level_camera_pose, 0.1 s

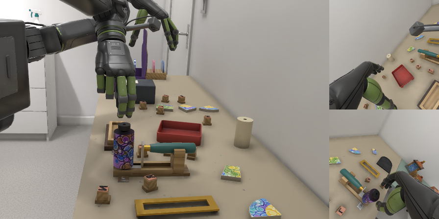R -78 203 645, 0 100 0, 30 0 -95, 44, tips 15 17 124, 24 76 125, 6 76 125, -10 40 66, -22 39 60. L -29 97 915, 0 100 0, -98 0 19, 96, tips 15 12 123, 21 -106 124, 4 -106 125, -13 -107 122, -28 -104 102. Base. Camera 358, 2 30 95, 100 -6 0
R481551411500600500530500405044t500500500i500500500m500500500r500500500l500500500 L493524479500600500402500519096t500500500i500500500m500500500r500500500l500500500 B500500500

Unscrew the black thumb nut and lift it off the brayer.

R481550412501600500492500400044r500500501
